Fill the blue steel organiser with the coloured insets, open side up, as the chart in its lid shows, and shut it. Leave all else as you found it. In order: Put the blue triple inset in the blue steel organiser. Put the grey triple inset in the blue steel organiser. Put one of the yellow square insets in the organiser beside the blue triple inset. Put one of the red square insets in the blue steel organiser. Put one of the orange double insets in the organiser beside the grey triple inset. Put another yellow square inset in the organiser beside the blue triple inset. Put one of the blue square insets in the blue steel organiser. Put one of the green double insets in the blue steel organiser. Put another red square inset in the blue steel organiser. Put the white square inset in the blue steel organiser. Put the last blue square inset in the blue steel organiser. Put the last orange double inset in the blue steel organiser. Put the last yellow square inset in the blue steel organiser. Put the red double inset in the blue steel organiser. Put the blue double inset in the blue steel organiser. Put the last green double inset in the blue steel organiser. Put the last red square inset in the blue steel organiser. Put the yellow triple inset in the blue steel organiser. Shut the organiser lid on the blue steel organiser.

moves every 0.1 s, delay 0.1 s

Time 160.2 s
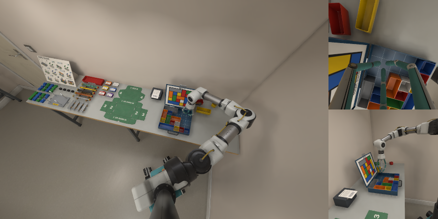C560 R558764390502600504451505413017t500485699i513508700m487508700e613662324 E475560

R586499515505518496500
R585498518504517496500
R584498523504515496500
R582498529503511497500
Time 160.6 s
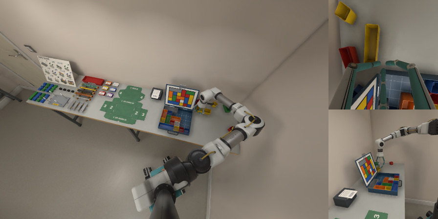C560 R586764396507599508435510425017t500485699i513508700m487508700e619662314 E475560

R580498536
R576499540
R567499540e481504531
R556500537e478503534
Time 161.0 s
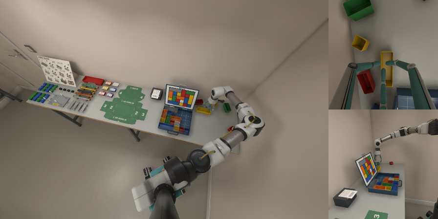C560 R612764407509599509428513432017t500485699i513508700m487508700e618662316 E475560

R541501528
R528503519
R516506510
R508510504
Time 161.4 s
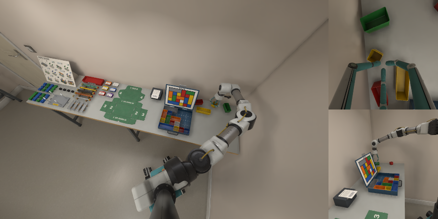C560 R628766417510599509428513432017t500485699i513508700m487508700e611664326 E475560

R503512501
R501512499
R499508498
hold
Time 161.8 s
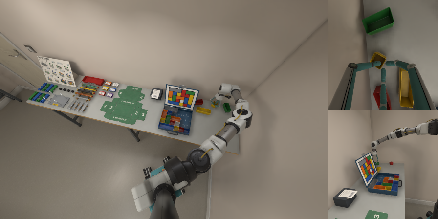C560 R630770419510599509428514432017t500485699i513508700m487508700e609665328 E475560

hold
hold
hold
R498505496
R497511496500499500500
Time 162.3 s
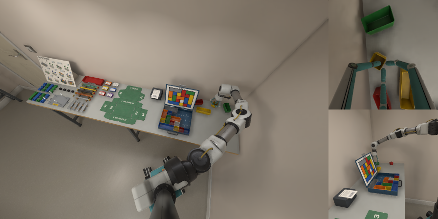C560 R630771419510599510428514432017t500485699i513508700m487508700e609666328 E475560

R497516496
R498516497
R498511497
hold
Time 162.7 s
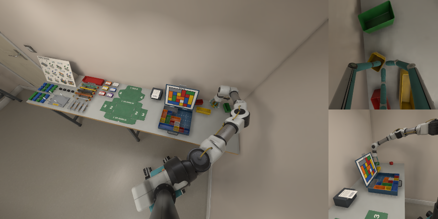C560 R629776418510599509429514431017t500485699i513508700m487508700e608668329 E475560

hold
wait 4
R498497497
hold
hold
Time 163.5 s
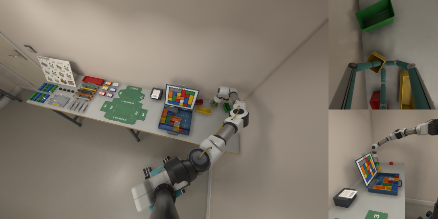C560 R629778418510599510429514431017t500485699i513508700m487508700e608668329 E475560

hold
Rt500505500i496497500m504497500
hold
Rt500505500i495497500m505497500
Rt500505500i495498500m505497500
Rt500505500i495498500m505497500
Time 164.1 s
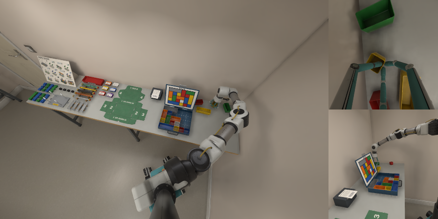C560 R629777418510599510429514431006t500490700i508505700m492505700e608668329 E475560

Rt500500499i495497500m505497500
Rt500504498i496497498m505497498
Rt500511496i489492494m512492494
Rt500517494i482489490m519489490
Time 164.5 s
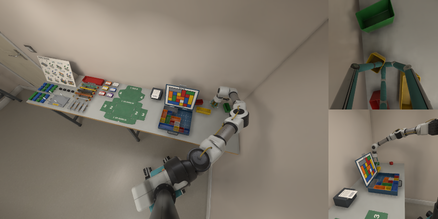C560 R629777418510599510429514431002t500490699i505504700m495504700e608668329 E475560

Rt500518493i480488489m520488489
R498494498i481488490
R498487498
R498473498
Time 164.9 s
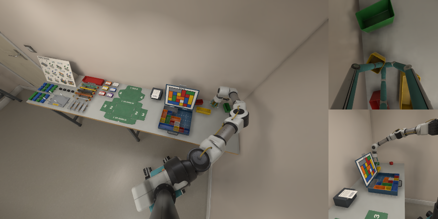C560 R629777418510599510429514431000t500493699i504503699m496503699e608667329 E475560

R499457497
R492449491500496500500
R482451481500490500500
R467462468499479499500
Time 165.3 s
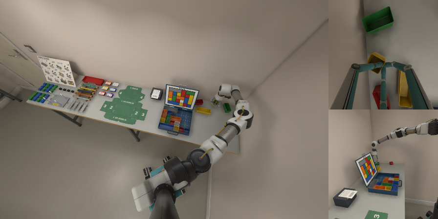C560 R628765417510599510430514430000t500493699i504503699m496503699e613663322 E475560

R454476456498468498500
R444487448498460497500
R438494444498456496500
R435496443498454497500
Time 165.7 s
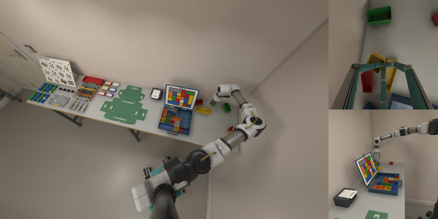C560 R613758405509599512458515410000t500493699i504503699m496503699e622662308 E475560

R433497444497454497500e512502469
R430498449497453497500
R425498459498452497500
R421499472499451497500
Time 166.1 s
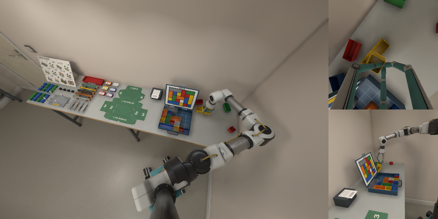C560 R595757390507599514502513401000t500493699i504503699m496503699e625662301 E475560

R418499486500452497500
R416499498501453497500
R415499506501454497500
R415498510501454496500
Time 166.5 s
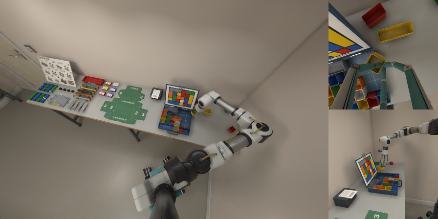C560 R566757385503599516558512419000t500493699i504503699m496503699e621661311 E475560

R416498511502455497500e467499555
R423499510502458497500e467497549
R435499509502463498500
R451500506501471499500
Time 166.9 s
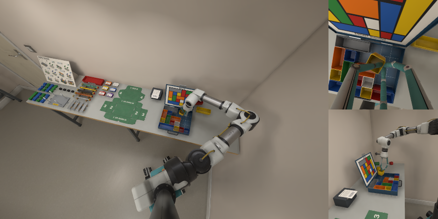C560 R540758388498598518590510457000t500493699i504503699m496503699e610661328 E475560

R467501504501482499500
R480504501501490500500
R489507500
R494508499
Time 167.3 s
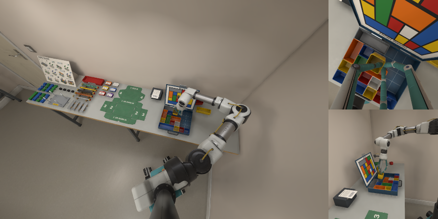C560 R530759390496598518597509476000t500493699i504503699m496503699e606661333 E475560

hold
hold
hold
hold
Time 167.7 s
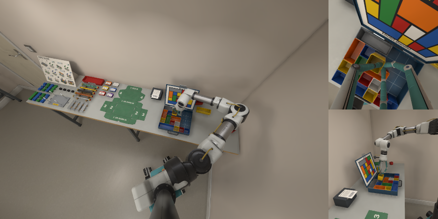C560 R529761390495598518597509477000t500493699i504503699m496503699e605662334 E475560

hold
hold
R500499499
R501499499
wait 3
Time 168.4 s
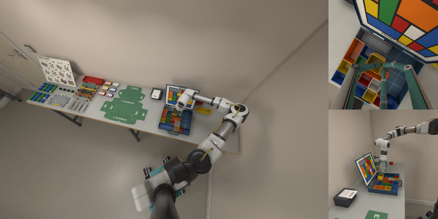C560 R529761390495598518597509477000t500493699i504503699m496503699e605662334 E475560

hold
R499502499500501497500
R499505499499501496500
R499507499499501496500
R499507499
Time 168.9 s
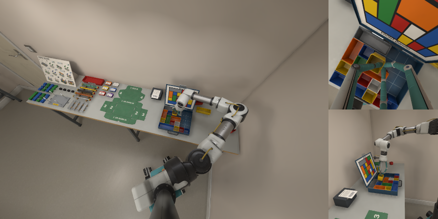C560 R529762390498598518597507476000t500493699i504503699m496503699e604662335 E475560

R500506499
R500505499
R499504499
R499503499
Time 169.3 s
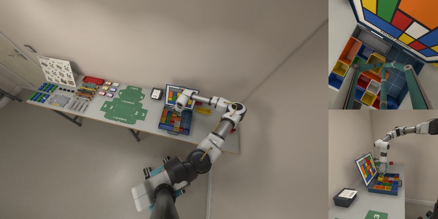C560 R529765390499598517597505476000t500493699i504503699m496503699e603663336 E475560

R499503499
R499504499
R500507501496500501500
R500509503493500502500
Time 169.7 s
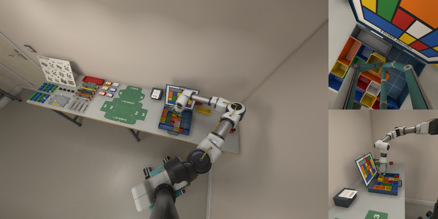C560 R529767391499599517597505476000t500493699i504503699m496503699e602663337 E475560

R500507503493500502500
hold
hold
hold
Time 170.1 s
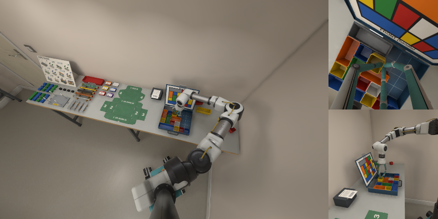C560 R529769391497599510597505476000t500493699i504503699m496503699e601664338 E475560

hold
R500499499
R500501499499500500500
R500508501495500501500
R500515503491500502500
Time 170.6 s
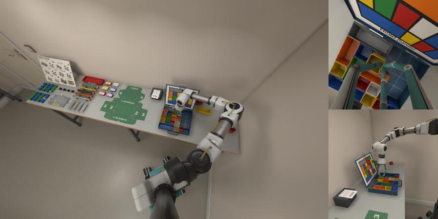C560 R529770392497600509597505475000t500493699i504503699m496503699e600664339 E475560

R499518504491500502500
R498517503
R498511501
R498507499
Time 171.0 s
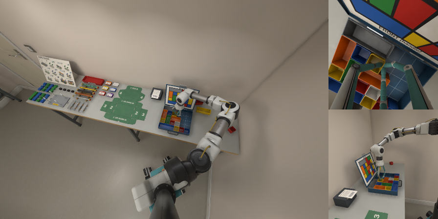C560 R529775392495600501597505475000t500493699i504503699m496503699e597667341 E475560

hold
hold
hold
hold
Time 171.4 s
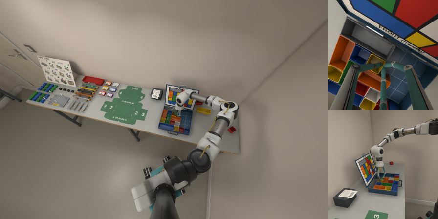C560 R529776392495600501597505475000t500493699i504503699m496503699e597667341 E475560

Rt500512495i485491493m514491493
Rt500504499i495497498m505497498
Rt500499500i501500500m499500500
Rt500499500i501500500m499500500
Rt500498500i501500500m499500500
Rt500498500i502501500m498501500
Rt500495500i506503500m494503500
Rt500494500i506503500m494503500
Rt500497500i505502500m495502500
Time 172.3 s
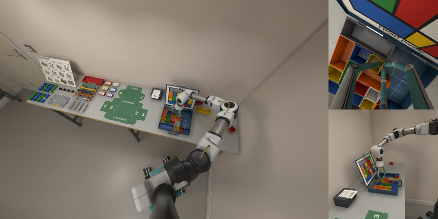C560 R529776392495600501597505475008t500488699i508506699m492506700e597667341 E475560

hold
R500498499
R500494499
R501487498
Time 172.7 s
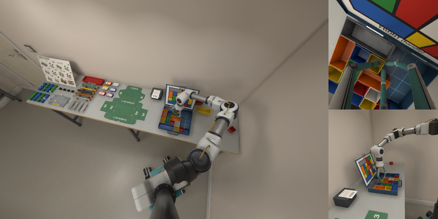C560 R529776392495600501597505475017t500485699i513508699m487508700e597667341 E475560

R501474498
R505464497500501500500
R524466495500508500500
R548475491500515500500
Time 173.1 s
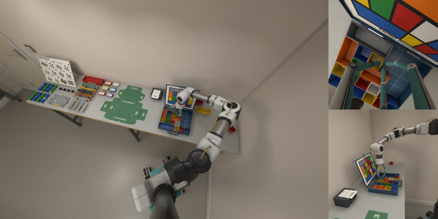C560 R530769392495600501596505474017t500485699i513508699m487508700e599665340 E475560

R569486488499522499500
R580493486499525499500
R583497486499526499500
R584499487499527499500
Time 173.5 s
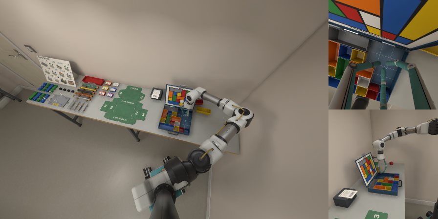C560 R551764389496600502588505453017t500485699i513508699m487508700e610663328 E475560

R585499490499528499500
R585498496499529498500
R580498512499530498500
R572498530499531498500
